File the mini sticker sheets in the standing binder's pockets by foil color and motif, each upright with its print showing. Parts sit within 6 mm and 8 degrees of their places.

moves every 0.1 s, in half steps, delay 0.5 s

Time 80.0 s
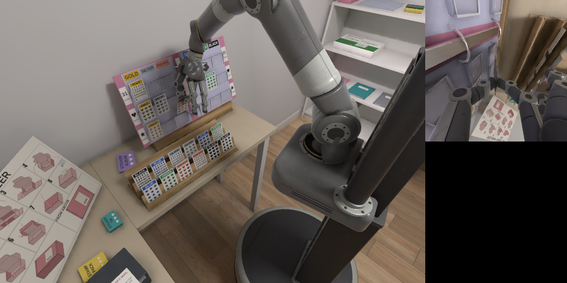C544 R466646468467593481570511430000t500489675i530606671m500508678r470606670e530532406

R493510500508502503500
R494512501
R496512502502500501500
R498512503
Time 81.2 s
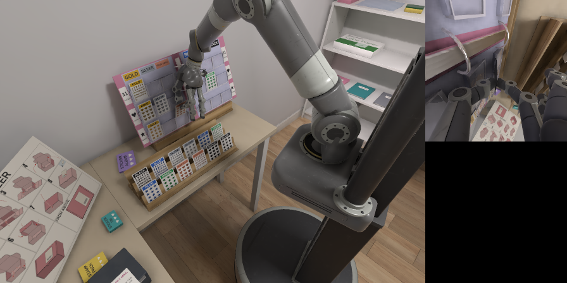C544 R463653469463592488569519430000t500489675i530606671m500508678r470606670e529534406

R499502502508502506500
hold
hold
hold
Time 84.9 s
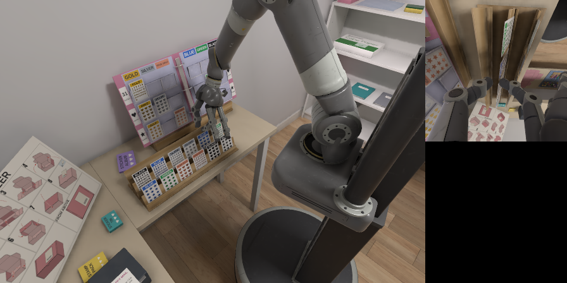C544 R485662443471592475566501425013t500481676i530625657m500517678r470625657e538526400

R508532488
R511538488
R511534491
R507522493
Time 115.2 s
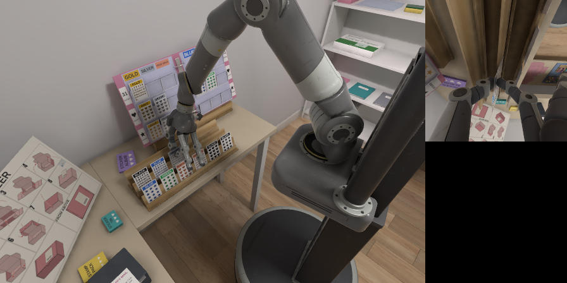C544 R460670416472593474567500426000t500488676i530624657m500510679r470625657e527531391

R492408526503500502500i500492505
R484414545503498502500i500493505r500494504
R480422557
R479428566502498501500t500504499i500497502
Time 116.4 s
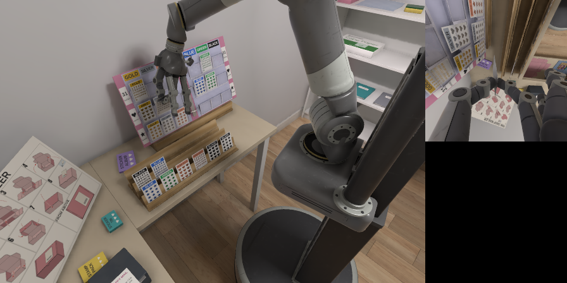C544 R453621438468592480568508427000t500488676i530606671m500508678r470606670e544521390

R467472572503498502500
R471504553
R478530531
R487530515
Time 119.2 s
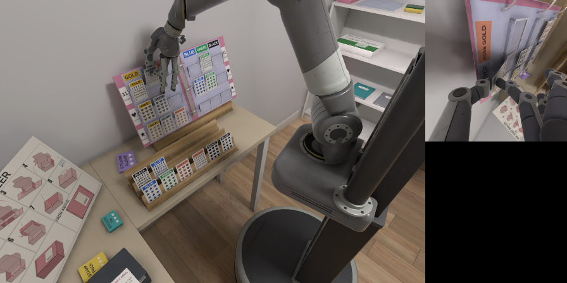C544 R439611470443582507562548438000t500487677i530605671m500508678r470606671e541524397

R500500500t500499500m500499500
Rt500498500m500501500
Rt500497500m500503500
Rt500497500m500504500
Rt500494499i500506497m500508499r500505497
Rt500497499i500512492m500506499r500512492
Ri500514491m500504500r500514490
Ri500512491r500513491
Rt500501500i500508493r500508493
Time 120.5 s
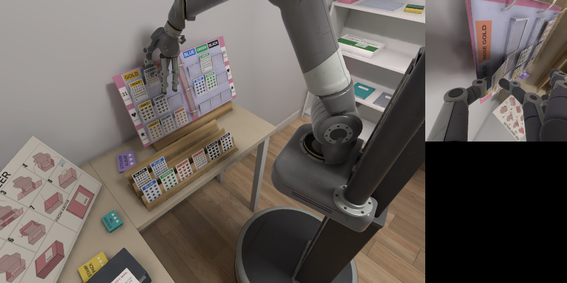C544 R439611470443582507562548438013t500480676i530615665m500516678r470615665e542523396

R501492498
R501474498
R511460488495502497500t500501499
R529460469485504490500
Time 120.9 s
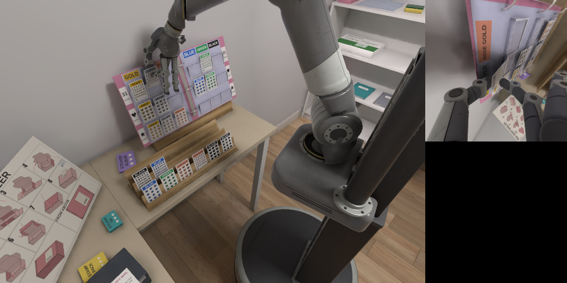C544 R439611470443582507562548438013t500481676i530620661m500517678r470624658e542523396

R535478446480506486500
R532506430480506484500
R520536419480504484500
R505560419485500487500
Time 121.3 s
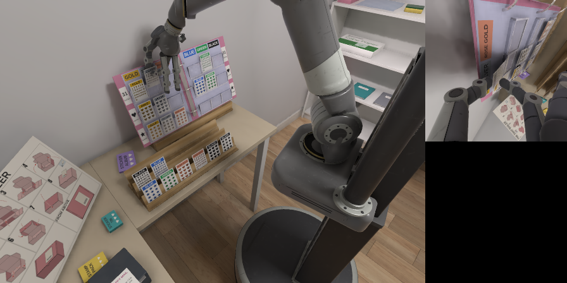C544 R439609470443582507562548438013t500481676i530625657m500517678r470624657e543523396

R496572422488498489500
R495574423490500490500
R496574424490500490500
R495572426490500490500
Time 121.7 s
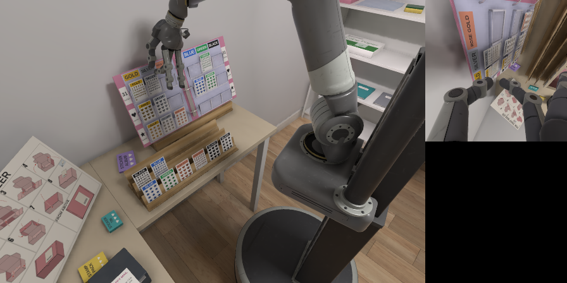C544 R446604459451587499563535430012t500482675i530625657m500517678r470624657e547520392

R495572426491500492500
R494572425491498492500
R496572424490500490500
R495572426490500490500
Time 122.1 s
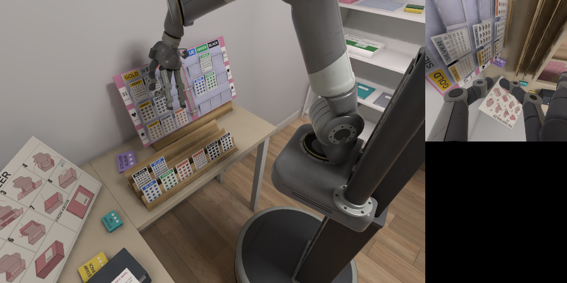C544 R446619441458590490565522427012t500482675i530625657m500517678r470624657e545521389

R496576429491500492500
R495578433492500494500
R496576449493500495500
R499568473495500497500
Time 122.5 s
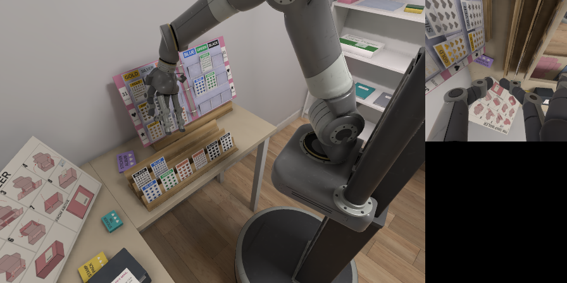C544 R444635425464592484566513426012t500482675i530625657m500517678r470624657e539523386

R501548488
R501528498
R500512500
hold
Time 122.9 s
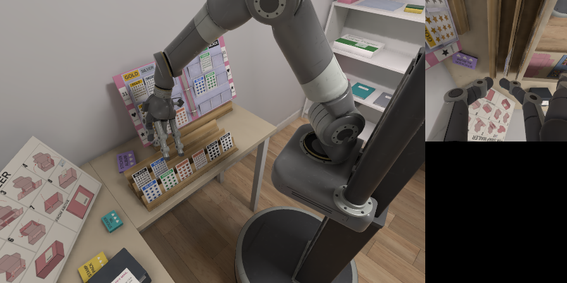C544 R443652409470593477566503425012t500482675i530625657m500517678r470624657e531528383

R502500501
hold
hold
hold
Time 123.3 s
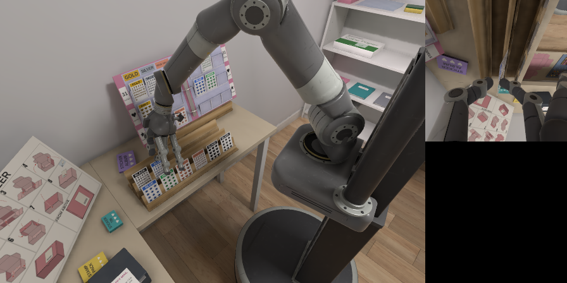C544 R443663405472593475566500425012t500482675i530625657m500517678r470624657e525533383

R506514495501498498500
R511530491499498497500
R511538488
R510536490
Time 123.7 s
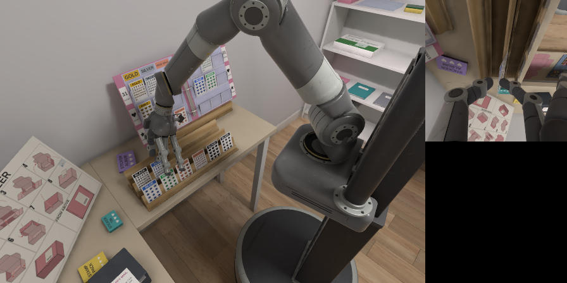C544 R443664405471593475566500425012t500482675i530625657m500517678r470624657e525533383

R507520493
hold
hold
Rt500503501m500495500
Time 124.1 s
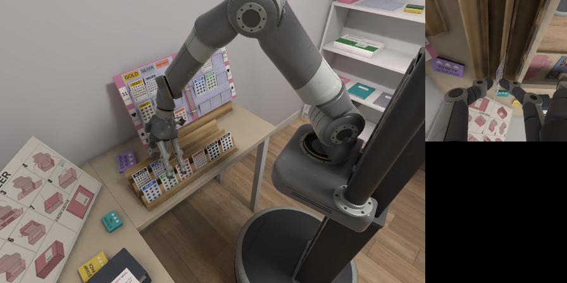C544 R445668403473593475567500426012t500482675i530625657m500517678r470624657e523534383

Rt500504501m500494500
Rt500504500
Rt500505500m500494500
R500498500t500506500m500494500
R499484502
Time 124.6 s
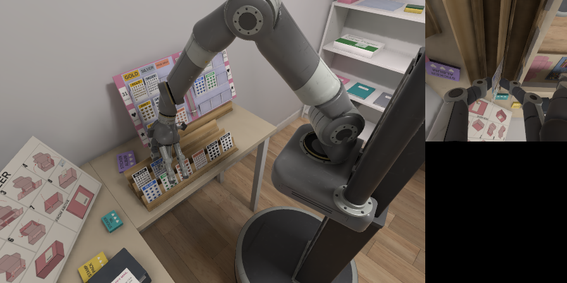C544 R446672402473593475567500426012t500482675i530625657m500517678r470624657e522535384

R498468503t500502499i500499501m500496498r500499501
R498454503502500501500t500503498i500495504m500493496r500496503
R499440502i500493506r500494505
R502420501503500502500t500505498i500493506m500491497r500493505
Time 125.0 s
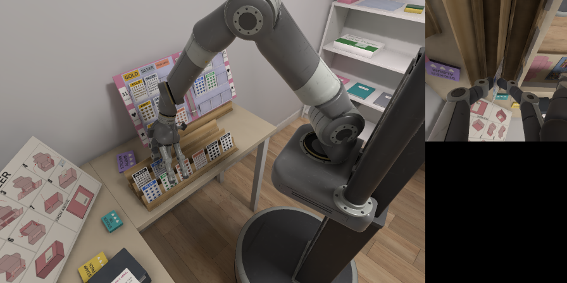C544 R446672402473593475567499426002t500486676i530625657m500511678r470624657e522535384

R503404507504500505500i500492506r500494505
R512404528504498505500i500493505m500493498r500494504
R521416551503498502500
R528432573503498502500i500494504r500495504
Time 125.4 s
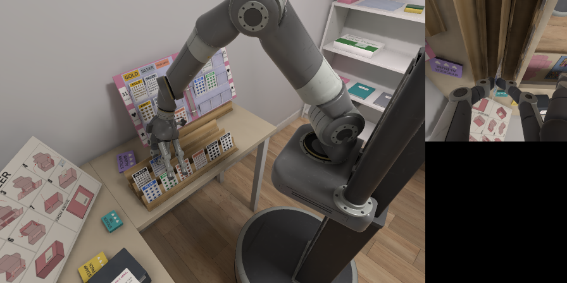C544 R445666403472593475567500426000t500488676i530624658m500509679r470623658e525533383

R531446585
R534454592i500495503r500497503
R536456593501500498500i500496502r500494504
R534456592502498501500
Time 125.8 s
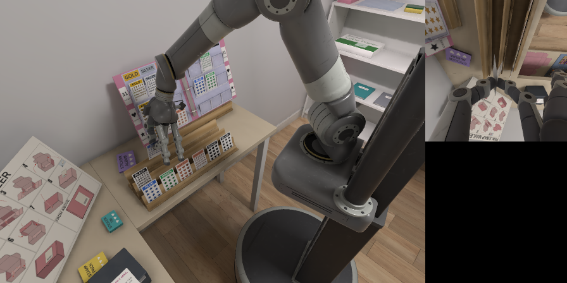C544 R446646405469593478567504426000t500488676i530614666m500508678r470616663e537524381

R535456590502498501500r500495503
R535456590
R537456591503500499500
R537456591
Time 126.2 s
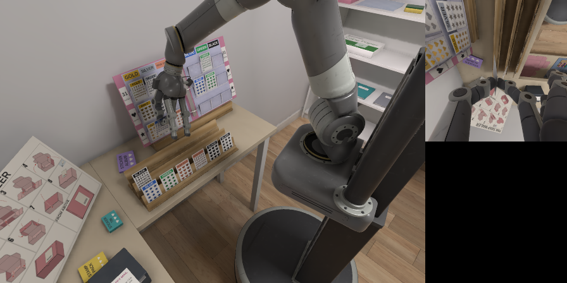C544 R453633423468592479568506427000t500488676i530608669m500508678r470611667e544521386

R535456590502498501500
R534456592
R534456592502500501500
R535456590502500501500
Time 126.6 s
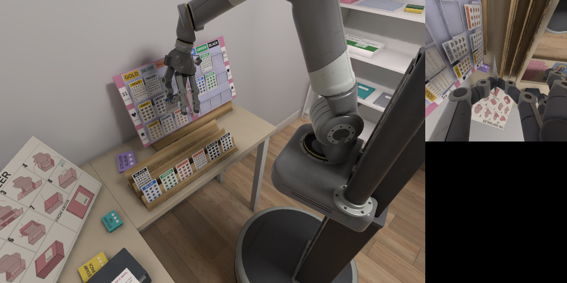C544 R461623443468592479568507427000t500488676i530606671m500508678r470606670e547520392

R535454590502500501500
R534456592502498501500
R534458592
R530468594502500501500
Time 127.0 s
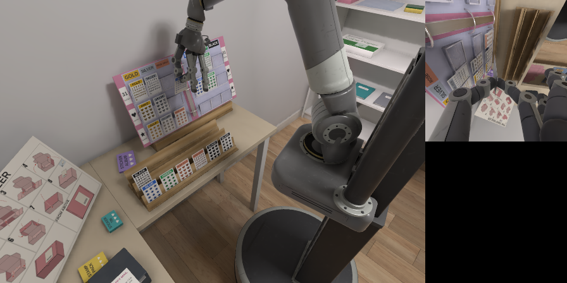C544 R470613463468593480569509428000t500488676i530606671m500508678r470606671e546522399

R522482591503500502500
R505512569
R490536542
R486536520
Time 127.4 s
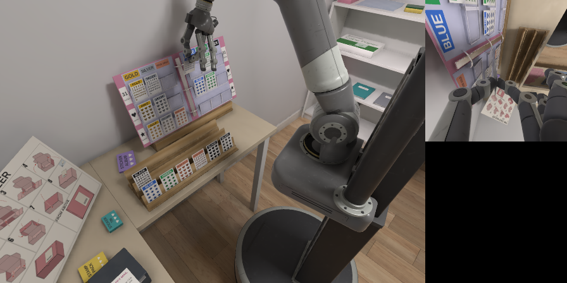C544 R478603483467593481570510429000t500488676i530606671m500508678r470606671e544525409

R492520509
R498506503
hold
hold
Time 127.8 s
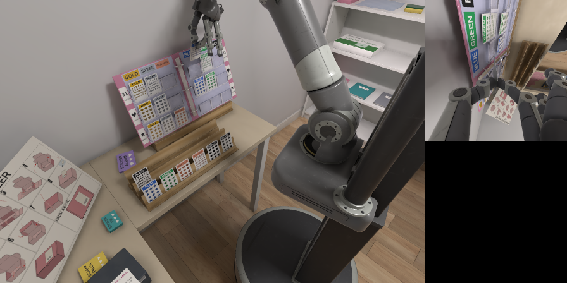C544 R483599502467593482570511429000t500488676i530606671m500508678r470606671e541532422

hold
hold
R498506499499500502500
R497512501498500503500
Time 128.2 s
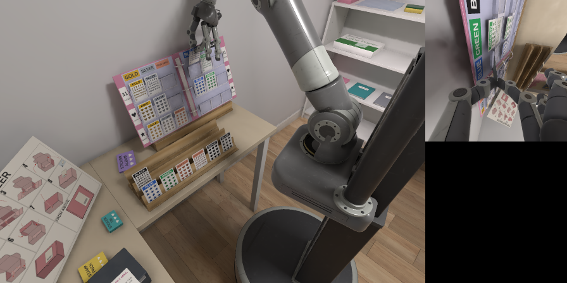C544 R481605505467593482570511429000t500488676i530606671m500508678r470606671e538535425

R498514503
R498512503
R497512501
R498512499503500502500
R501512498512500511500
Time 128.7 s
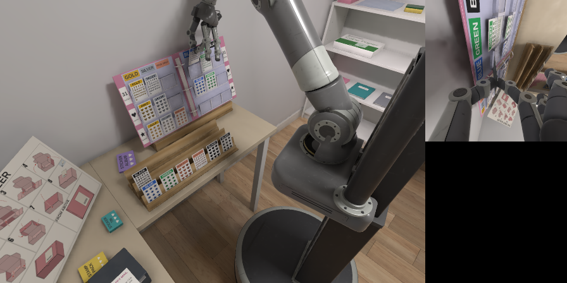C544 R480605505466592482570512429000t500488676i530606671m500508678r470606671e538535425

R505508496521500519500
R504504498525500524500
R498506503526500523500
R495508507522502520500
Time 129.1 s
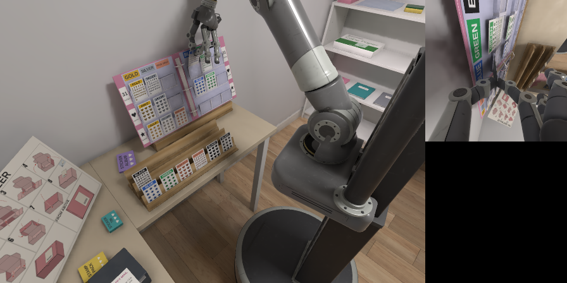C544 R480608505465592482570512429000t500488676i530606671m500508678r470606671e538536426

R495506504519502515500
R498504503512500511500
R499502502507500507500
R499502502
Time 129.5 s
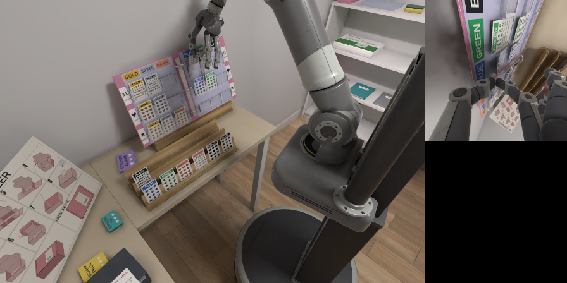C544 R480610505452588495566533433000t500488676i530606671m500508679r470606671e543529418

hold
hold
hold
Rt500505498m500494498
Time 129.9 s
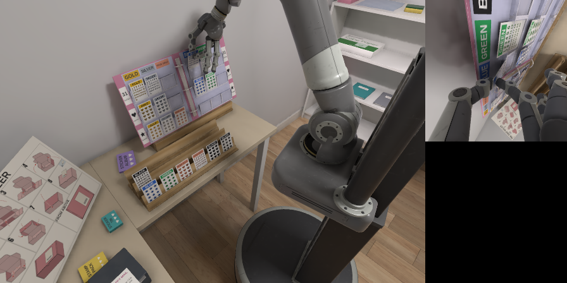C544 R479611506443582505562547437000t500487677i530606671m500509679r470606671e548525413

R500500500t500502499m500498499
Rt500499500m500501500
Rt500498500m500502500
R501500498t500497500m500503500
Rt500496500m500504500
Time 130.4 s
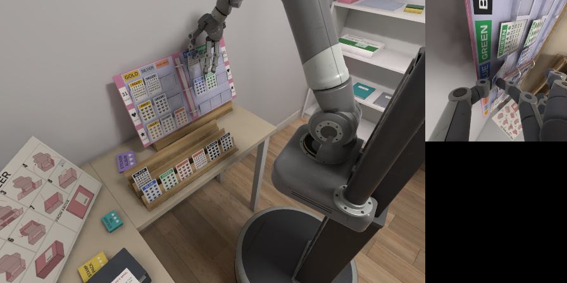C544 R479611506442582506562548438000t500487677i530606671m500509679r470606671e548525413

Rt500494499i500509494m500507499r500509494
Rt500496499i500513491m500505499r500513491
Rt500499499i500513491r500514490
Ri500510493m500501500r500511492
Ri500507494r500507494
Ri500505496r500504496
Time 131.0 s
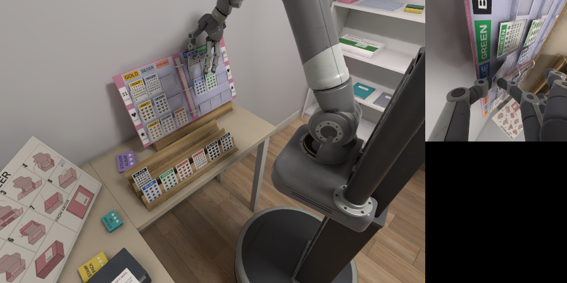C544 R479611506442581506561548438007t500483677i530606670m500513679r470606671e549524413

R501498498r500502498
hold
R501496498
R500484500
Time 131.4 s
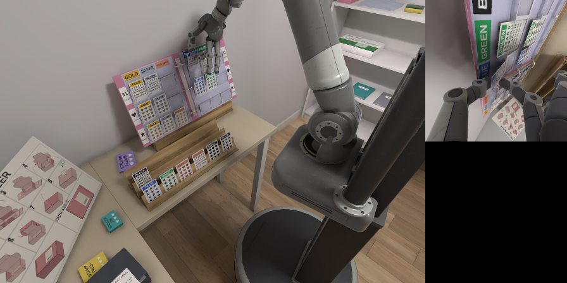C544 R479611506442581506561548438013t500480676i530621660m500517678r470621660e549524413

R504468498498500499500t500501500
R518460481493502493500
R529464462486504488500
R522478437483504483500
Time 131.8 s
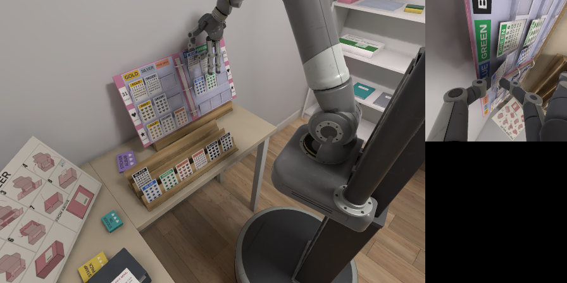C544 R479611506442581506561548438013t500480676i530625657m500517678r470624657e549524413

R505498419483504483500
R481520411486502488500
R464536415490500490500
R456542416493500493500
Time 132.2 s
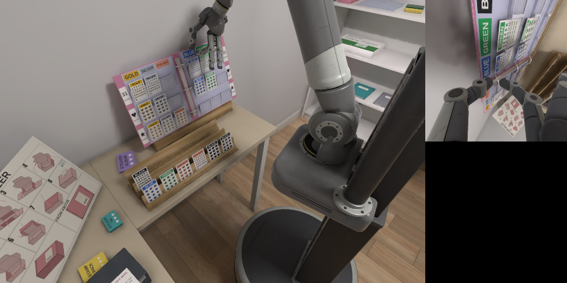C544 R482604503445584504562544435013t500481676i530625657m500517678r470624657e551523411

R453544417495500494500
R456542416493500495500
R456542419493500495500
R455540420493500495500
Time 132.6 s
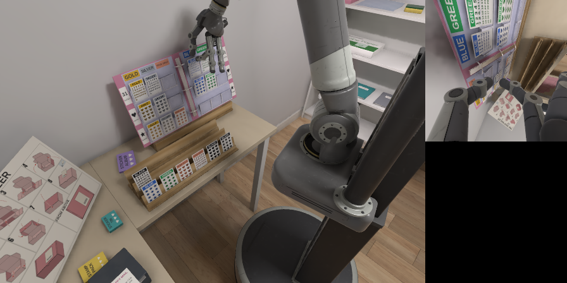C544 R481606486453588496564530429012t500481676i530625657m500517678r470624657e554519403

R455540418495498494500
R456542416495498494500
R456542419493500495500
R456542419493500495500
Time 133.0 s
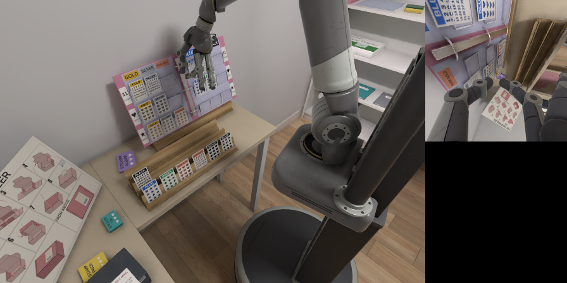C544 R471615468457590492565524428012t500481676i530625657m500517678r470624657e553519398

R456540419493500495500
R455542420495500497500
R455542418495500497500
R456540419495500494500
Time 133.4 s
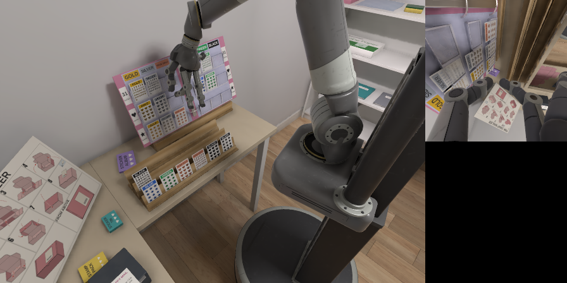C544 R461624450461591488566519427012t500481676i530625657m500517678r470624657e550519393

R456540419495500494500
R456542419495500497500
R456542419495500497500
R456540419493500495500
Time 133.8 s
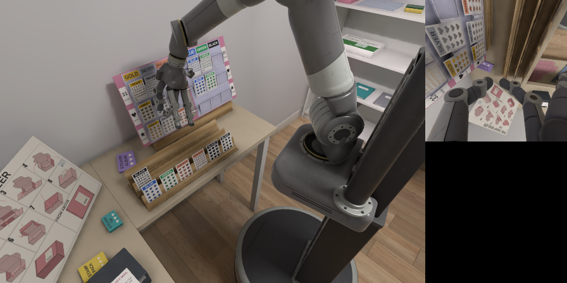C544 R451634432464592484566513426012t500481676i530625657m500517678r470624657e544521389

R455542420493500495500
R459550426495500497500
R463558433495498497500
R476558457e461536475
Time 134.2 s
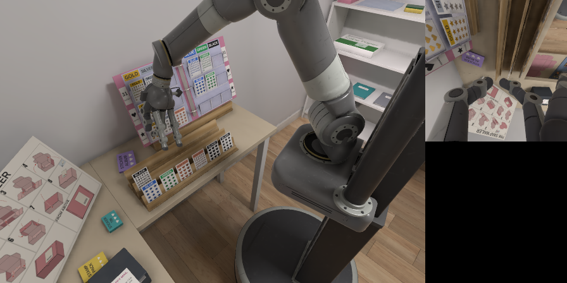C544 R441643414468593480567507426012t500481676i530625657m500517678r470624657e535526384

R489552480e472528481
R497532493
R502516501
R501506503
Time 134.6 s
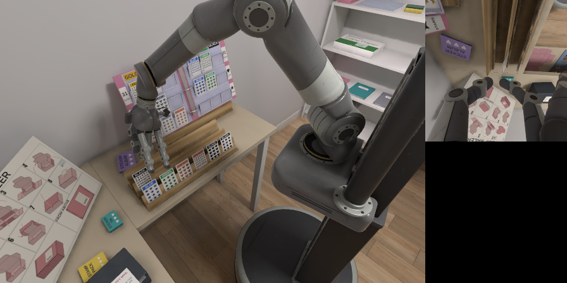C544 R431654396472593476567501426012t500481676i530625657m500517678r470624657e526532379

hold
hold
hold
R507516497499502502500
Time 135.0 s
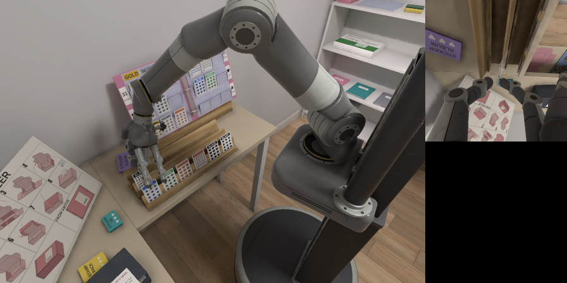C544 R429663392473593475567500426012t500481676i530625657m500517678r470624657e519539375

R511532491497502501500
R512538489
R510536490
R506522495
R504506498
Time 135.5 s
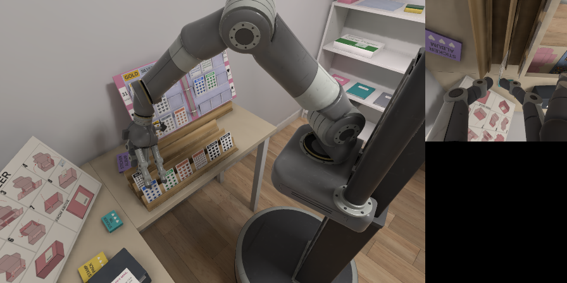C544 R429664392472593475567500426012t500481676i530625657m500517678r470624657e518539375

hold
Rt500504500m500496500
Rt500505500m500495500
Rt500505500m500495500
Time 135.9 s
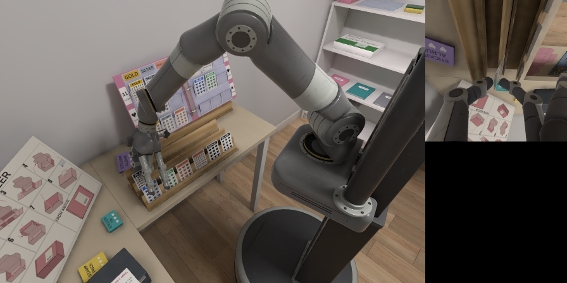C544 R431671390472593475567500426012t500481676i530625657m500517678r470624657e516541376

Rt500505500m500495500
Rt500505500m500495500
Rt500505500m500495500
Rt500502499i500499501m500496498r500499502
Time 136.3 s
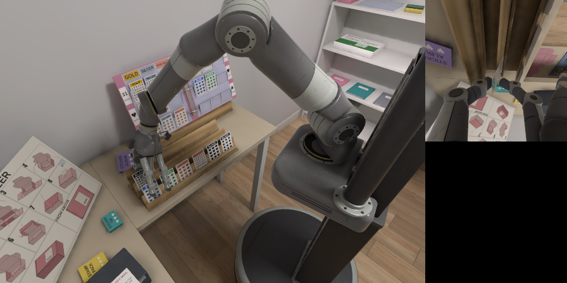C544 R432672390472593475567500426011t500482676i530625657m500516678r470624657e516541376

Rt500503498i500495504m500494497r500494505
R500498500t500505498i500493506m500492497r500493506
R499484502i500493506r500492506
R498466503i500492506r500497502
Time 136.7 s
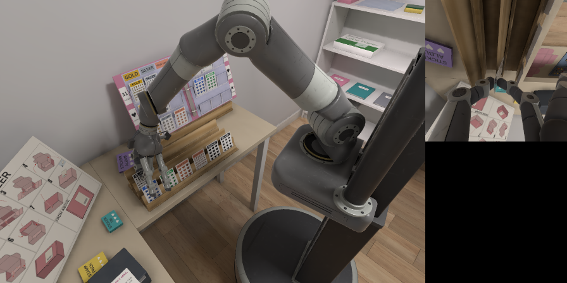C544 R431672390472593475567500426000t500487676i530625657m500511678r470624657e516541376

R498452503
R499442502502500501500
R501422503505500503500i500496503r500504497
R506406509507500505500i500495503e550462474
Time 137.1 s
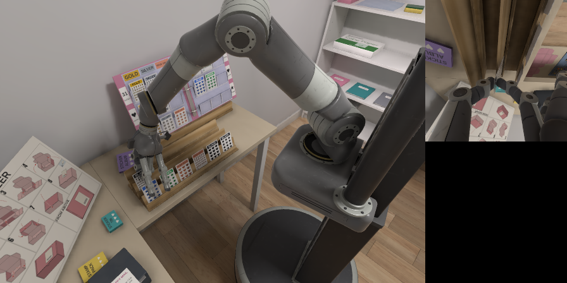C544 R431672389472593474567500426000t500488676i530620661m500510678r470618663e516541376

R518406527505500503500e550464484
R529422549503500502500
R541442574i500497501m500493497
R550458586
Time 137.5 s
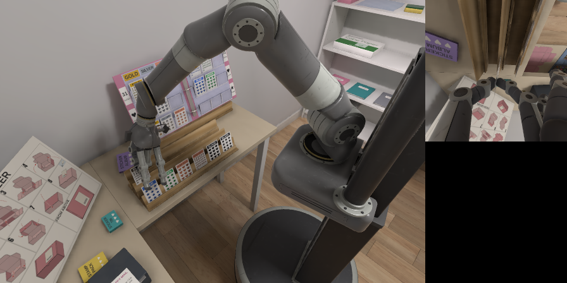C544 R431662390471592475567500426000t500489676i530613667m500509678r470610669e521537375

R551466589500498500500
R551470589502498501500
R552470590
R552468590
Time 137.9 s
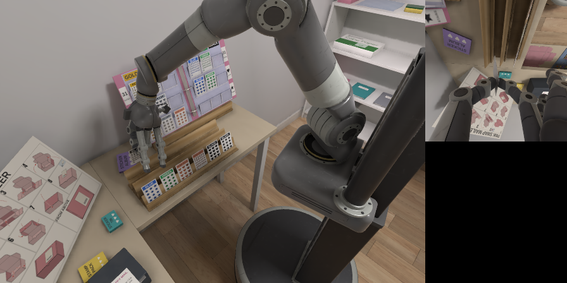C544 R435643396468592479567506426000t500489676i530608670m500509678r470610669e532528373

R552468590
R551468589503500499500
R551468589
R551468589500498500500
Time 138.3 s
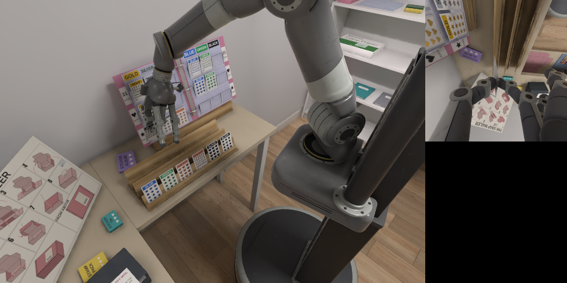C544 R446634415468592479567507426000t500489676i530605671m500509678r470610669e540523380

R552470590500498500500
R552470590
R551468589502500501500
R551468589
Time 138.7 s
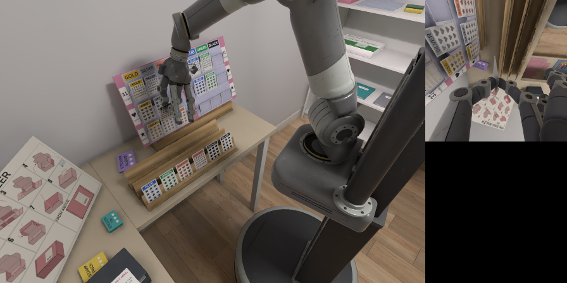C544 R458627435467592480567508426000t500489676i530605671m500509678r470610669e545521387

R551468589
R551470589503498499500
R551470589
R551468589
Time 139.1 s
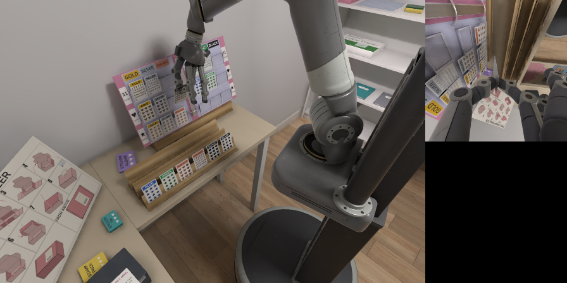C544 R469620454467592480568508427000t500489676i530605671m500509678r470611669e546521394

R552468590
R551470589502500501500
R551470589
R551468589
